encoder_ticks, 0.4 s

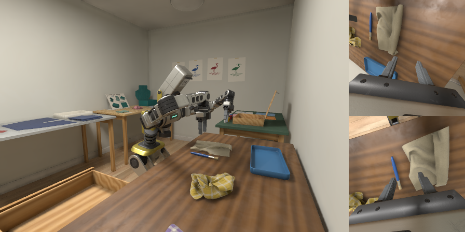R joints 118 35 -92 112 -63 94 -100, 354 -102 938, 0 1 -100, 4 100 1, 58. L joints 91 58 -62 97 117 -98 46, 428 218 961, 0 -49 -87, 2 87 -49, 50. Torso joints 240. Base. Camera 669 -1086 1203, -45 88 -17, 89 46 0
3396,2451,1000,3322,1331,3122,907,58,3083,2713,1338,3152,3376,936,2569,50,240,0,0,2048

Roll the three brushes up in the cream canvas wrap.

3353,2545,939,3354,1254,3091,850,50,3086,2712,1339,3150,3377,933,2570,50,238,0,0,2048
